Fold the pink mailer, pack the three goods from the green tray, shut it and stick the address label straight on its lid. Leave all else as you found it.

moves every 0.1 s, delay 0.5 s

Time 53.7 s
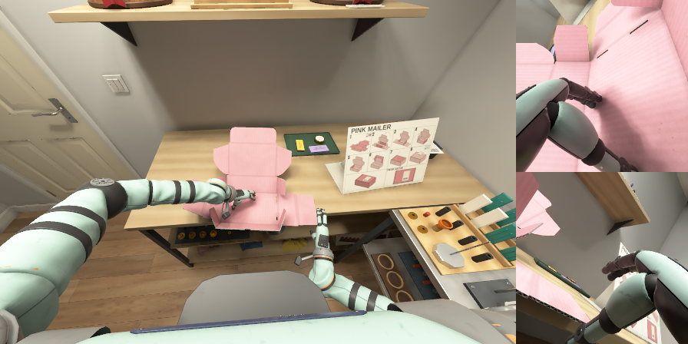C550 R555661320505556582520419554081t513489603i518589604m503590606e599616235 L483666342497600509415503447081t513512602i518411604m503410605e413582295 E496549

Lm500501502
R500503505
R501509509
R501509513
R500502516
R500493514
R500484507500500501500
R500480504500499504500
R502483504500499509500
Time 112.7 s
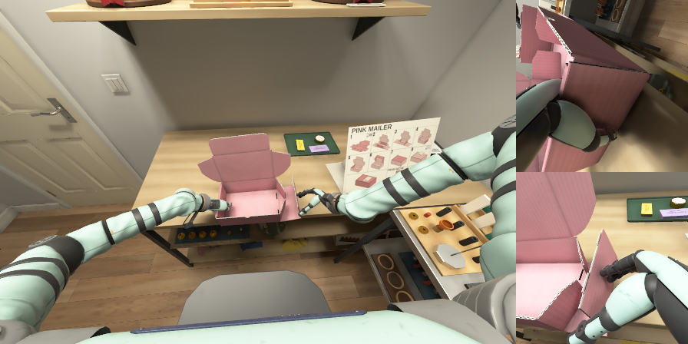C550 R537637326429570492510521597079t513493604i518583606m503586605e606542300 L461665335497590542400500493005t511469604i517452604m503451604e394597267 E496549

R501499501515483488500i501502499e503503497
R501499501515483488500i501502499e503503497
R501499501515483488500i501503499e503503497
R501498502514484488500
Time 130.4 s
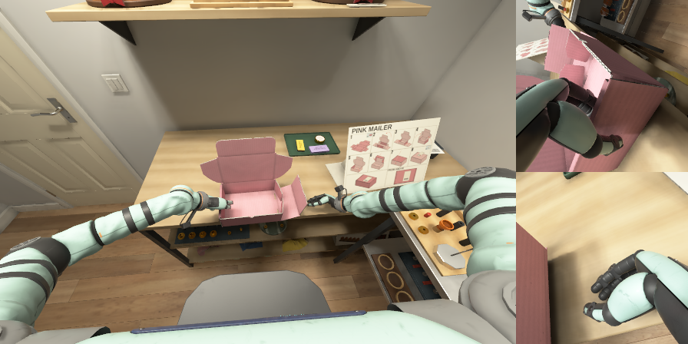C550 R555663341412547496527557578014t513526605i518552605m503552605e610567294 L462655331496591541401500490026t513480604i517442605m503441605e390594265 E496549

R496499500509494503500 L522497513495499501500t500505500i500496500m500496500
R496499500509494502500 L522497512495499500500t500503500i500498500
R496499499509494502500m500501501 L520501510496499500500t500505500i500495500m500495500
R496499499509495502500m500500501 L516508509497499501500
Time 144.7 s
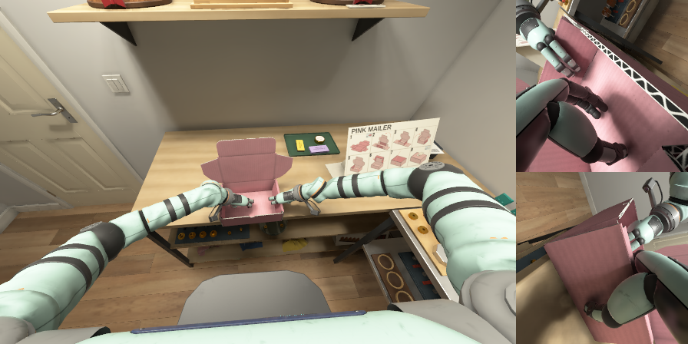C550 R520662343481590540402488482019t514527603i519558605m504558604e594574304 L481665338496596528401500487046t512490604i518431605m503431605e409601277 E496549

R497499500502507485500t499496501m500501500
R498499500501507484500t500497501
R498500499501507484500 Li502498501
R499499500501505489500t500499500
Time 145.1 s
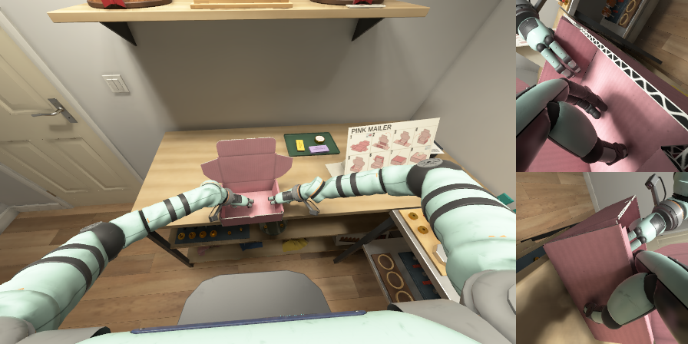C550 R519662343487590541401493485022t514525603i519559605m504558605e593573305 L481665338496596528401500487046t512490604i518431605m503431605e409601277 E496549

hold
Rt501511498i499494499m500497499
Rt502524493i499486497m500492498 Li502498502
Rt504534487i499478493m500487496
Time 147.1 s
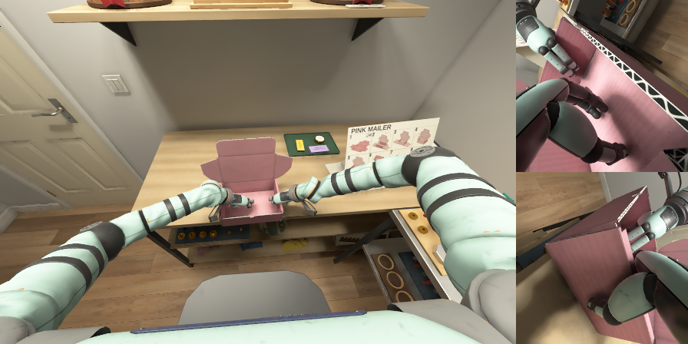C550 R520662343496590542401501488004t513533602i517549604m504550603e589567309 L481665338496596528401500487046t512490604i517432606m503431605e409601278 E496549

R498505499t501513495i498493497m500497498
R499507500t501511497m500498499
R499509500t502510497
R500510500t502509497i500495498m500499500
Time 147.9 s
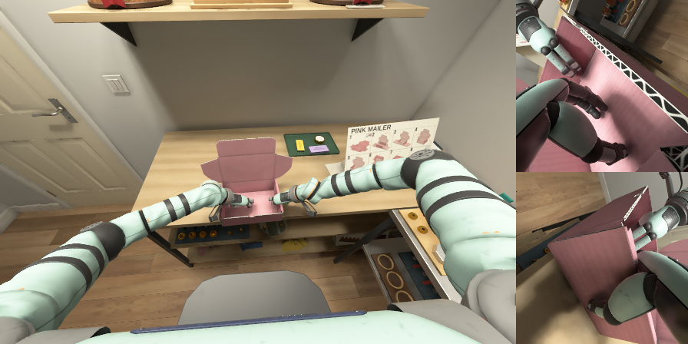C550 R520663343495590543401500488005t511531603i517548603m503549603e589569308 L481665338496596528401500487047t512490604i518431605m503431605e409601278 E496549

Rm500500501
R501512501501499501500 Li503498501
hold
Ri500498499
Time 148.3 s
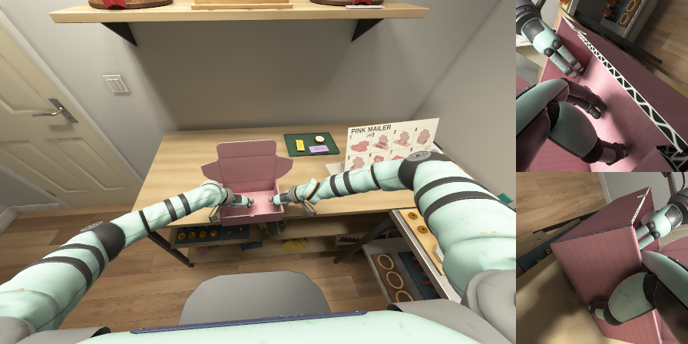C550 R520665343496591542401500488006t511530603i517548603m503549603e589570309 L481666339496596528401500487047t512490604i517430605m503431605e410601278 E496549

Rt502506498i500499499 Li504498501
Rt500501500i500499500 Li504499501
Rt500499500i500501500m500501500
Rt500499500i500502500m500502500
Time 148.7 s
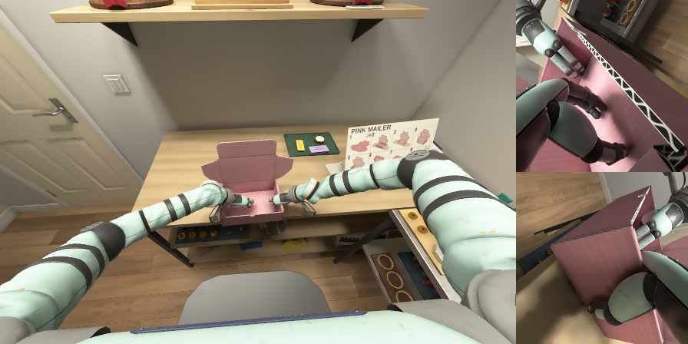C550 R520665343496591540401501489006t510530603i517548604m503549604e588570309 L481665339496596528401500487047t512490604i517430605m503431605e410601278 E496549

Rt501499500i500503500m500503500 Li504499500
Rt501498500i500503501m500504500
R503510502t502495500i500506501m500506500 Li504500500
Rt502493500i500506501m500506501
Rt502495501i500505501
Ri500503501 Li504501501
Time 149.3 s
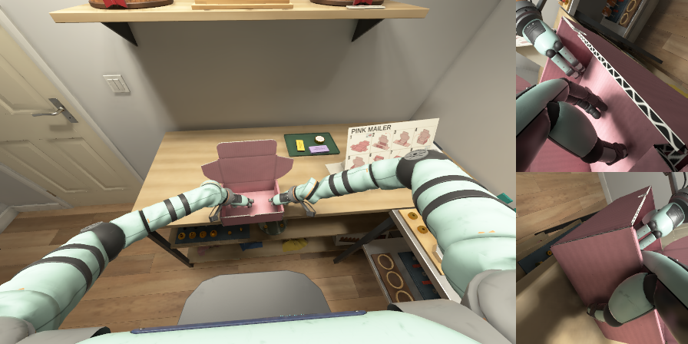C550 R520665343496592540401501489010t509527604i517549604m503550604e588570310 L481665339496596528401500487047t512490604i517430606m503431605e410601278 E496549

R504504499i500502500
R505489492 Li503502501
R504473485
R503463482
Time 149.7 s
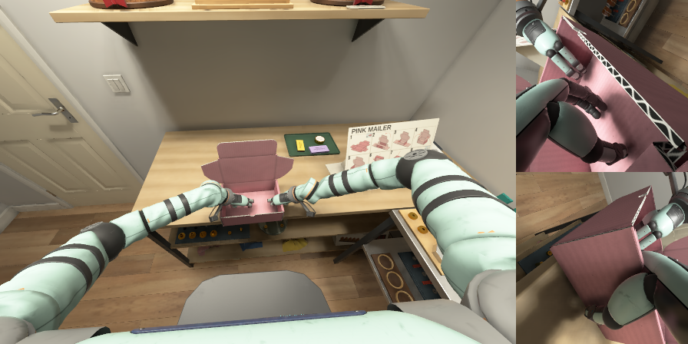C550 R520665343496592540401501489020t511523604i517555605m503556604e588570309 L481665339496596528401500487047t512490604i518430605m503431605e410601278 E496549

R503462484501500502500t501499500i500502500m500502500 Li502500500
R503465489498501504500
R505469497495502506500t500496500i500504500m500504500 Li502499500
R510475507492504510500t500497500
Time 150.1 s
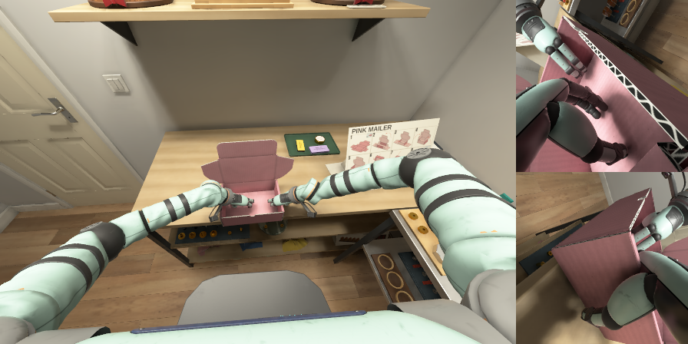C550 R521663341497591540401501488026t512520605i517558605m503558605e590568308 L482665338497596528401500487047t512490604i518431606m503431605e410601277 E496549

R513479513490505513500t500496500i500503500m500504500 Li502499501
R515481515490506514500t500496500i500503500m500503500
R514481516490506514500t500496500i500503500m500503500
R513481515490506514500t500496500i500504500m500504500
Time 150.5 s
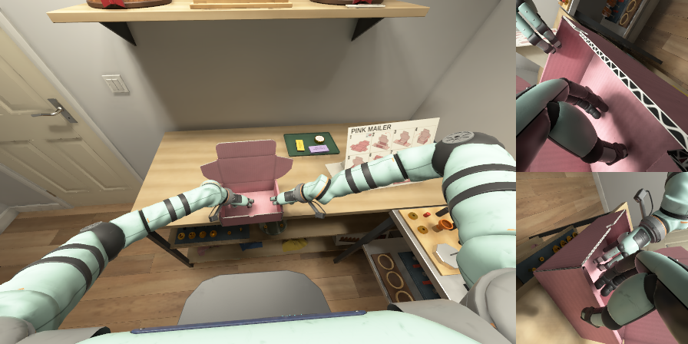C550 R522647334494591541401498489028t513520605i517559605m503559605e597556307 L481665338496596528401500487046t512490604i518432605m503431605e409601278 E496549

R512481515490506514500t500497500
R511481515491506513500t500495500i500505500m500505500
R508482514492506513500t500497500i500503500m500503500
R506482513494507513500t500495500i500505500m500505500 Li502498501
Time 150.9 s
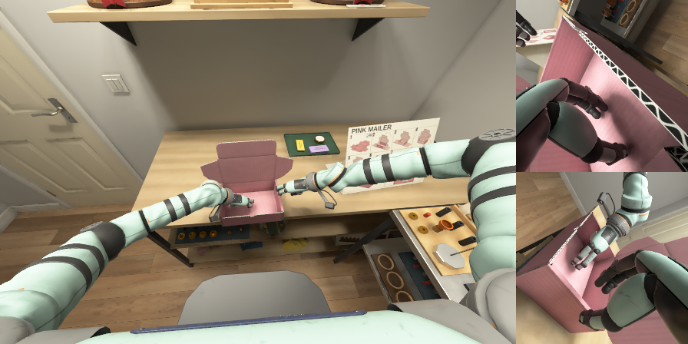C550 R527638339480594529402480498036t513516605i517563605m503564605e605552302 L481665338496596528401500487046t512490604i518432605m503431605e409601277 E496549

R505483513495507512500i500503500m500503500
R502483512496507512500t500494500i500506500m500505500
R500483512497507512500t500496500i500503500m500503500 Li501498501
R498484511498507511500t500494500i500506500m500505500
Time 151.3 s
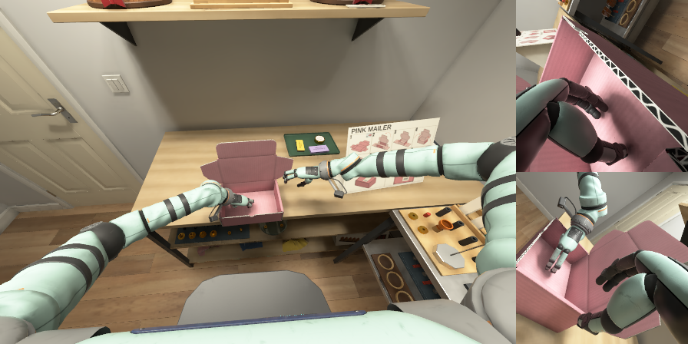C550 R531629345464592517408461512044t512511605i517567605m503568605e609552298 L481665338496596528401500487046t512490604i518432605m503431605e409601277 E496549

R496484511499507510500i500504500
R495484510500507510500t501494500i500505500m500506500 Li502497500
R495484510500508510500
R496483511499508511500t500495500i500505500m500505500
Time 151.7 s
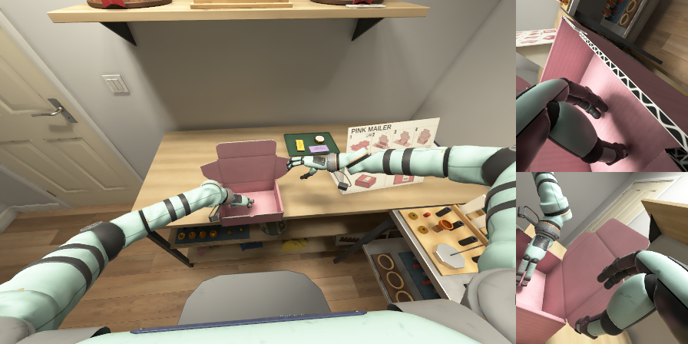C550 R533622351448585514419447525054t512506605i517573605m503573605e611555296 L481665338496596528401500487046t512490604i518432605m503431605e409601277 E496549

R496484511499507511500i500504500m500504500
R495484510500507510500t500496499i500505500m500505500
R495484510500508510500t500496499i500504500m500504500
R495484510500508511500t500495499i500504499m500505500
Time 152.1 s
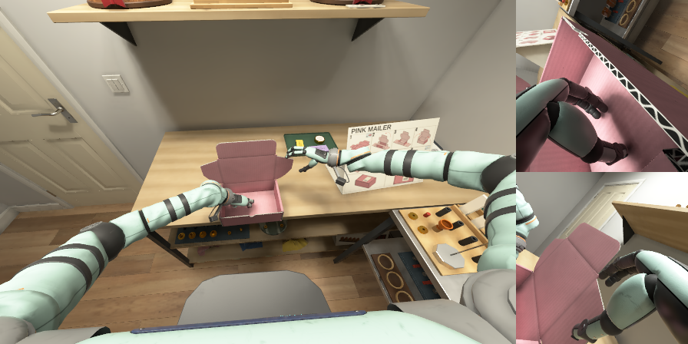C550 R532614356437576518432435534066t512500605i518578605m503578605e613558294 L481665338496596528401500487046t512490604i517432606m503431605e409601278 E496549

R495486508500506509500
R497493504500503505500
R499498501
Li503498501
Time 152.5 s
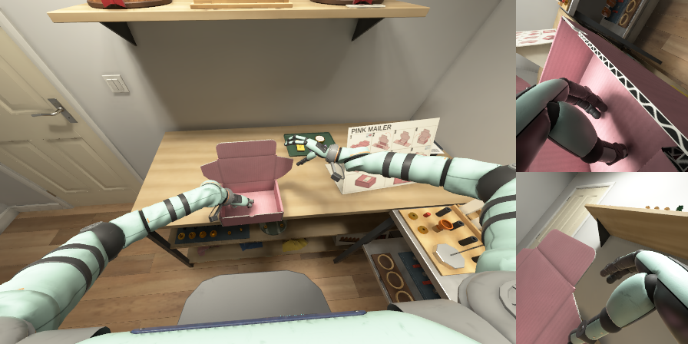C550 R529607361428566524447426542077t512495605i518584605m503584605e614563292 L481665338496596528401500487046t512490604i517432605m503431605e409601278 E496549

hold
R493501500
R477507499
R465511498
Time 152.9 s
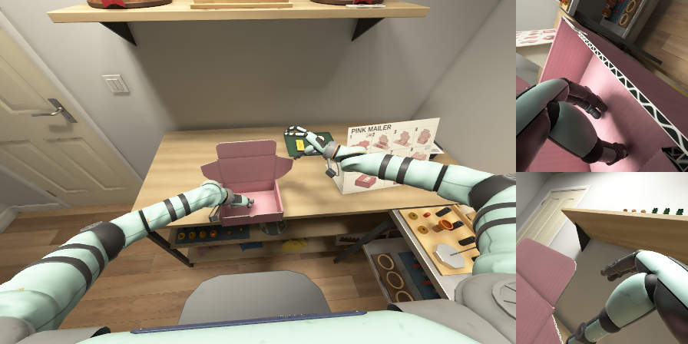C550 R528602364423557530460421547081t512490603i518585605m503588605e613568291 L481665338496596528401500487046t512490604i517431605m503431605e409601278 E496549

R461512498 Li502497502
R464511498500498500500
R473509499500494499500
R483505500500490499500i500504499
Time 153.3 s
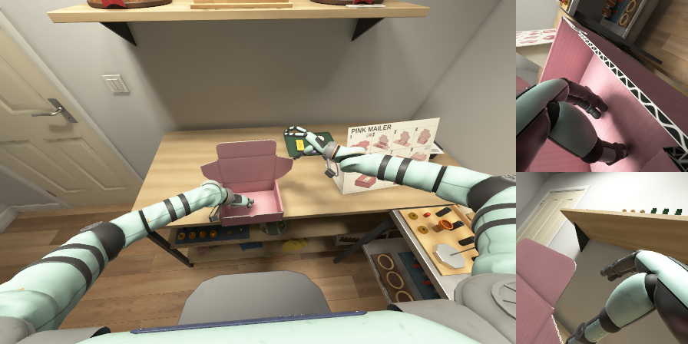C550 R527602364423556530461421547081t512490603i517585606m503589605e613569291 L481665338496596528401500487046t512490604i518432605m503431605e409601278 E496549

R493502502500486500500i501505498 Li502497500
R499500503500483500500
R501499502500482500500
R501499501501482500500i500502499 Li502497500
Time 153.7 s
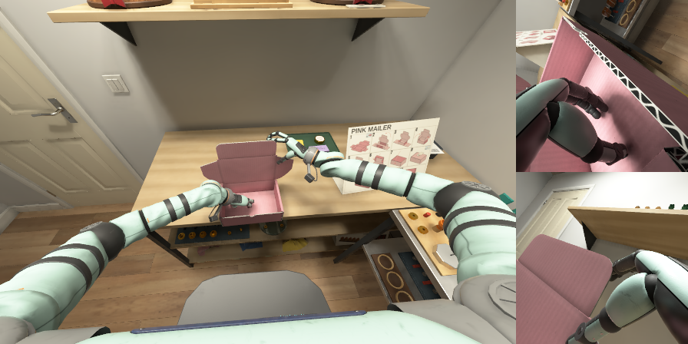C550 R511607363423556529460421546081t512490603i517585606m503589605e605578294 L481665338496596528401500487046t512490604i518432606m503431605e409601278 E496549

R501499499504483501500
R501498497507485502500 Li502497500
R501498494509487503500
R502499492512488503500i500504499
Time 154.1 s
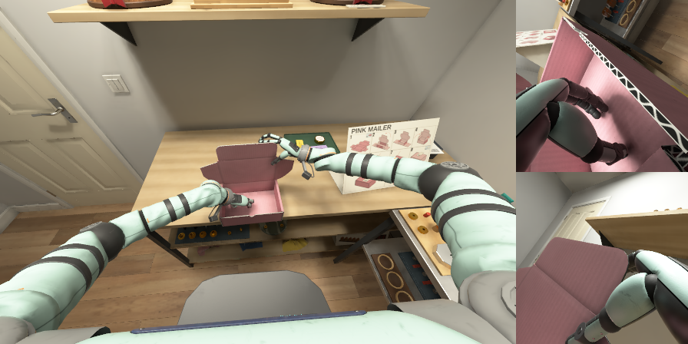C550 R507609363418556513451421537081t513490603i518587605m503589605e597571303 L481665338496596528401500487046t512490604i518432606m503431605e409601278 E496549

R501500491513488502500i500505498
R501500491514488500500t497501500
R500500491515489499500t495501500
R499501491515489497500
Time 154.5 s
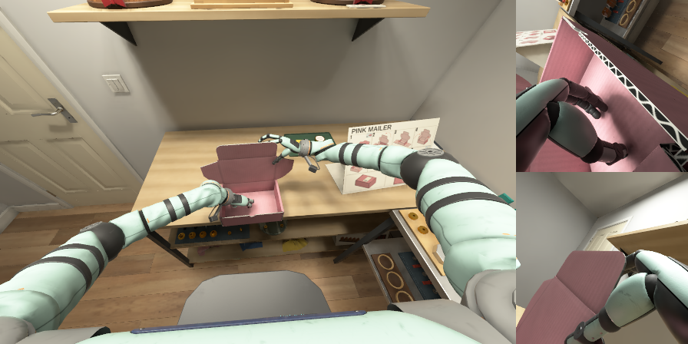C550 R507609362416555495446418519081t514490603i518586605m503589605e588569308 L481665338496596528401500487047t512490604i518431605m503431605e409601277 E496549

R498502492514489495500t493500500i502504499
R497502493514490493500t492499499
R496502493515491490500t491499499 Li503498500
R494502493514491488500t490499499i504501500
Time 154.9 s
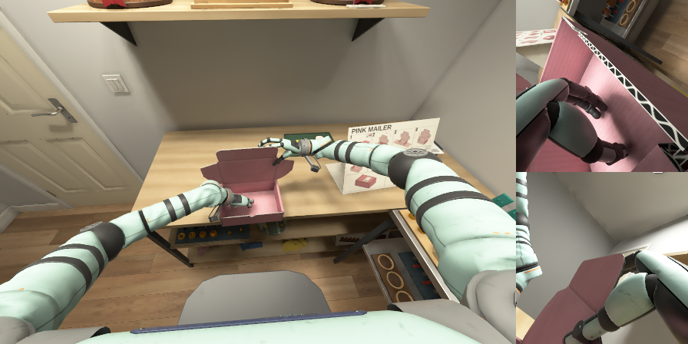C550 R508609358416554490447416493081t516491604i517588605m503589605e583571310 L481665338496596528401500487047t512490604i518431605m503431605e409601277 E496549

R494503494513492487500t489499499
R493504495513494486500t488499499i505498501 Li503497501
R493504496513496485500t488499498
R493505496512497484500t488499498i505497501
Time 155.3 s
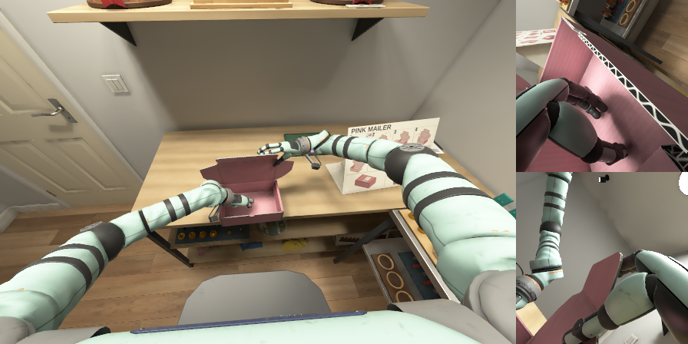C550 R507610354421561489444423469081t517491604i515590604m503589605e581568311 L481665338496596528401500487046t512490604i517432605m503431605e409601277 E496549

R493505497511499484500t488498498i505497501
R493505498511501484500i504496501
R492505498511503484500i503497502
R492505499511504484500e492473503 Li504496502
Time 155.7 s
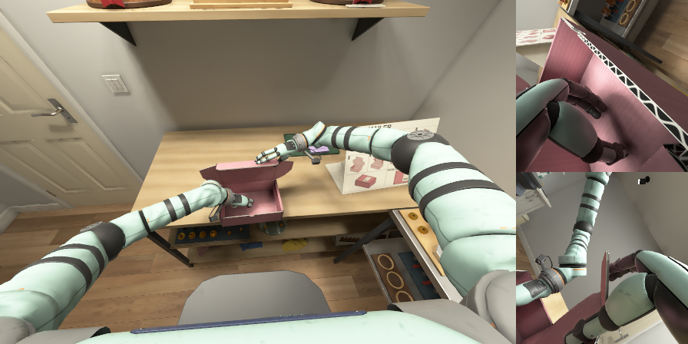C550 R506613352434575495436441450081t516491604i516592603m503589605e581560313 L481665338496596528401499487046t512490604i517432604m503431605e409601277 E496549

R491505499511505484500i501498501 Li504495502
R491505499509505486500i500498501m501498501
R493502499505503491500t493503500i498500500 Li505493501
Rt494506501i497501499m501496501 Li505492500
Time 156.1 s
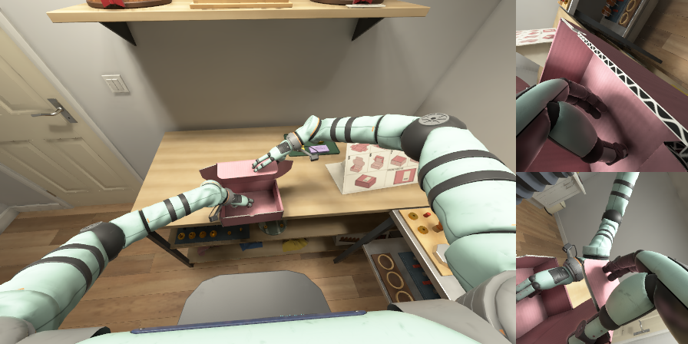C550 R505616351453588507426465443081t513491604i519590604m503589605e581551314 L481665338496596528401499487046t512490604i517432605m503431605e409601277 E496549

Rt496508502
Rt497510503m501495501 Li505492500
R496499499500498501500t498511503
R498495499496496507500t499511504m501495502 Li506492500
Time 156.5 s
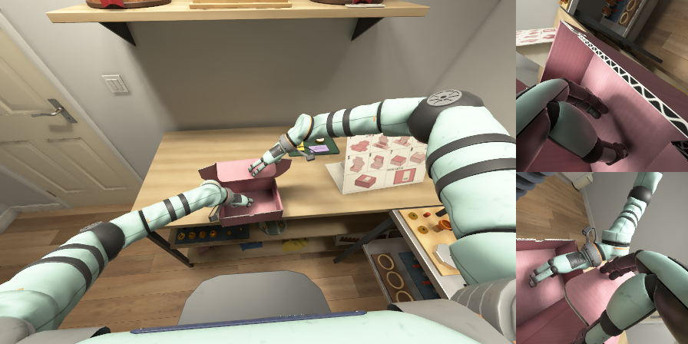C550 R504619351473594522417489445081t510484601i521587605m503591604e578541315 L481665338496596528401499487045t512490604i517434606m503431605e409601277 E496549

R501492499493494512500t499512504m501494502
R502491499492494514500t499512504 Li506492500
R501491500491495514500t500512503i500504499m500498500
R501491501490497515500m500502499
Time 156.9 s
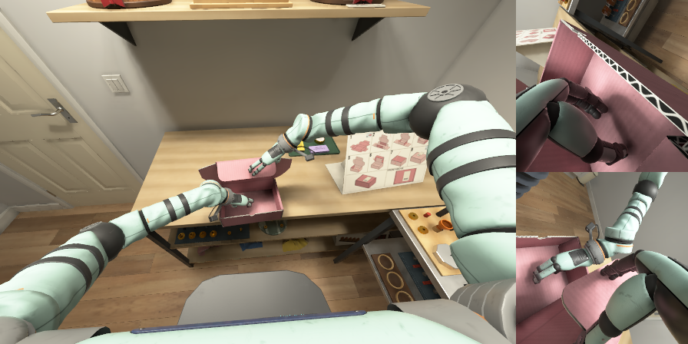C550 R504618351475594524416492446081t509485601i518585606m503591604e578540315 L481665338496596528401499487046t512490604i517433605m503431605e409601277 E496549

R501492501490498516500t500508502i500504499m499503499 Li505491501
R502493502491500516500t501505501i500503499
R503493502490502515500t501502500
R505493503489504514500t501500500m500501500
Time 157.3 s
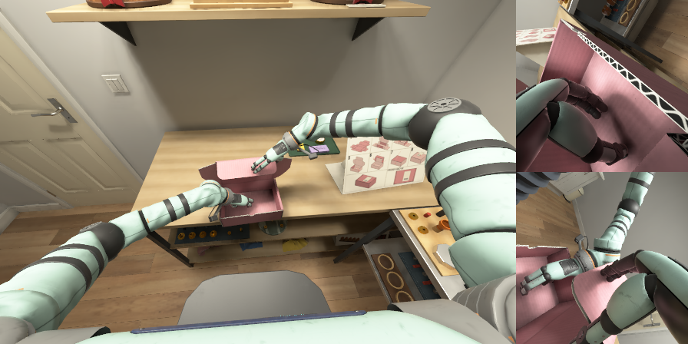C550 R505615351460591513423474442081t510489603i518585605m504586606e581546314 L481665338496596528401499486046t512490604i518432605m503431605e409601277 E496549

R506493505489505514500t501495499i500499501
R506493505489507513500t501493499i500498501
R506494505489508511500t501494499
R507494505489510509500t501496499 Li505493500
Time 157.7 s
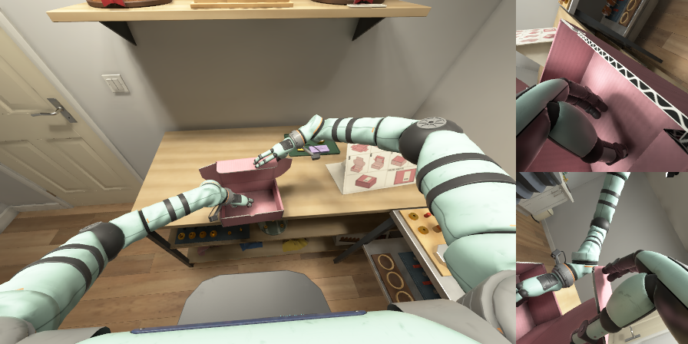C550 R506612351440580499433449445079t511497605i518590604m503588605e582556313 L481665338496596528401500486046t512490604i518431605m503431605e409601277 E496549

R508494504490512508500
R509493504492515506500
R509493504493516504500
R509493503493516504500
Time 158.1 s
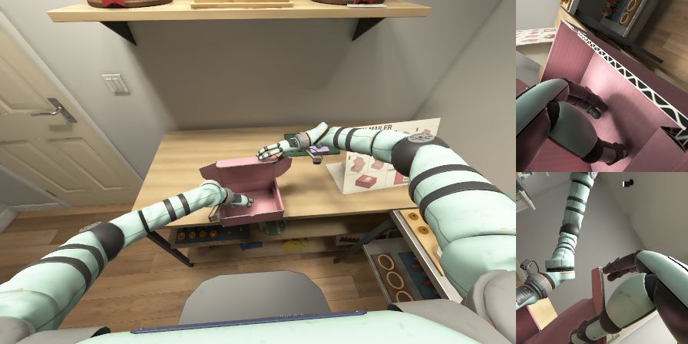C550 R508608353425566491442429461081t512494604i518589604m503588606e583563312 L481665338496596528401500486047t512490604i518431606m503431605e409601277 E496549

R509493504493516504500e521498488
R509493504493516503500
R509492504493516503500
R513492502492516503500
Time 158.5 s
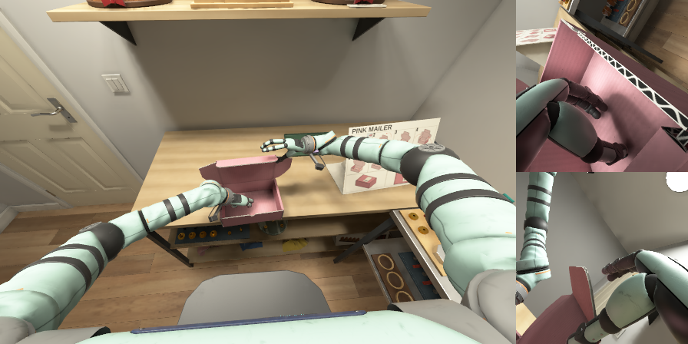C550 R510606356417556496445418483081t513491604i518589604m503588606e590567308 L481665338496596528401500486046t512490604i518431605m503431605e409601277 E496549

R518492500491516502500
R525492498490515501500
R529491496490514501500
R531491495490514500500
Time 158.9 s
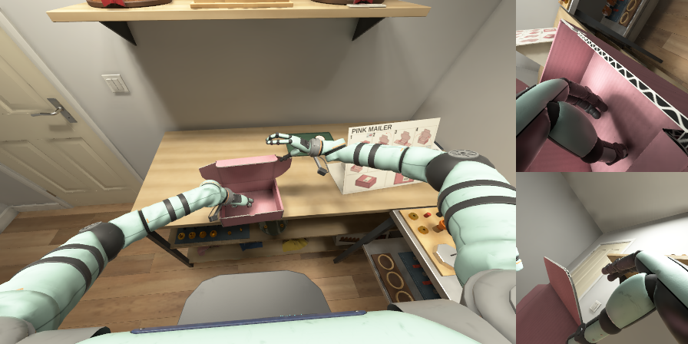C550 R514603358416553511448415505081t513490603i518589604m503588606e600566303 L481665338496596528401500486046t512490604i518431605m503431605e409601277 E496549

R526492496491512500500
R513495497495506500500 Li505493501
R503499499
hold
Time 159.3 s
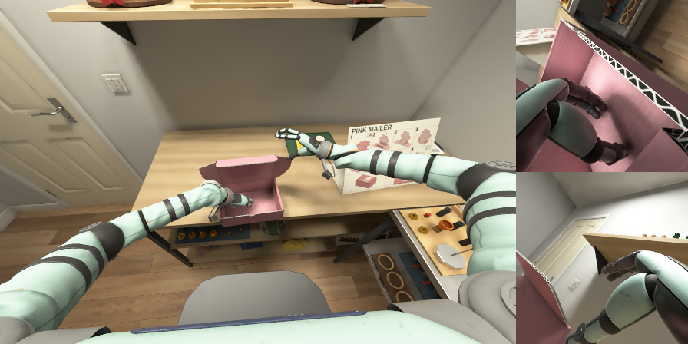C550 R522600359419553524454416530081t513490603i518589604m503588606e611565294 L481665338496596528401500486046t512490604i518431605m503431605e409601277 E496549

hold
hold
hold
R500498500
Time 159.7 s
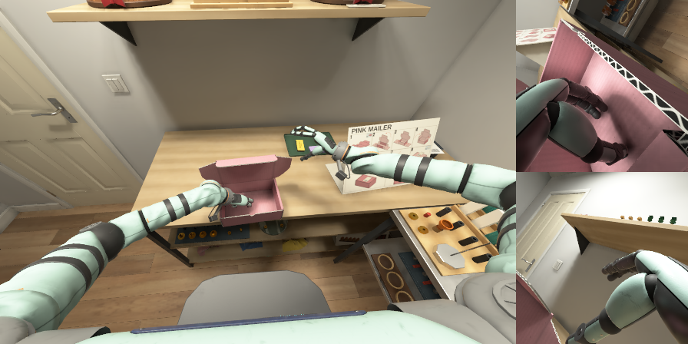C550 R532597358423557530460421547081t513490603i518589604m503588606e619562286 L481665338496596528401500486046t512490604i518431605m503431605e409601277 E496549

Li505492500
R500498500
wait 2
R509506501498504488500t500501500i500499500 L498506501
R517513503497508476500i500498501m500499500 L496504506499502503500
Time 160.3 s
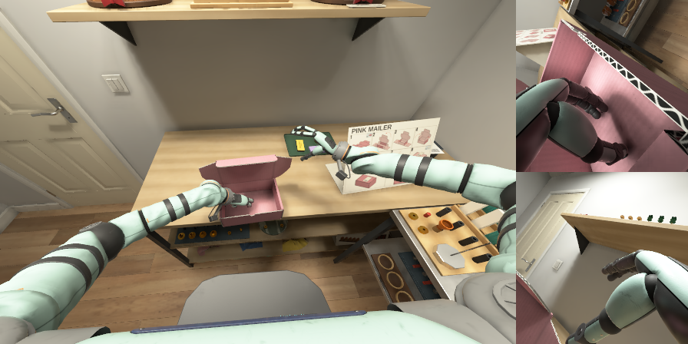C550 R532597358423557530460421547081t513490603i518589604m503588606e619562286 L481665338496596528401500486046t512490604i518432606m503431605e409601277 E496549

R519515503496509472500 L494504509
R519516504496509472500t500501501m500498500 L494504512500501503500i503495500
R518516505496510472500 L493505514i499497500
R518516506495510471500t500502501i500499500m500498500 L492505514500501502500i497501500
R517517506495509471500 L491505514i495504501
R516517507496509471500i500499500 L491504514501500502500i495508501
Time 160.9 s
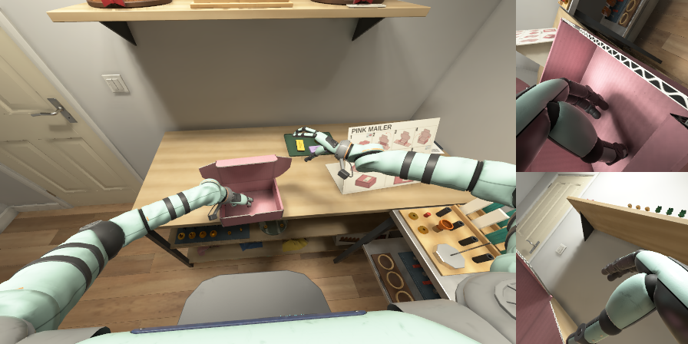C550 R536600359437570533450430551081t513491604i518587605m503588605e620558285 L480665339496596527401499488047t512490604i521429605m503431605e409600278 E496549

R516518508496510472500m500499500 L491503513i496510501
R515518512496511475500i500499500m500501500 L492503513501501502500i497513501
R513518520497511480500m500499500 L492503513i497513500
R511518530499511484500 L491503512500501503500i498513500
